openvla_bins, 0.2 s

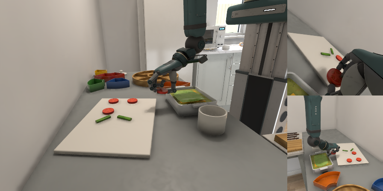R 67 -6 626, -14 98 14, -95 -9 -29, 25, tips 16 19 106, 16 75 107, 6 44 70. Base. Camera 283, -4 -93 -36

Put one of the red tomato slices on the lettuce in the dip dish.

155 120 146 141 120 127 64 128 128 128 128 128 128 128 128 128 128 128 128
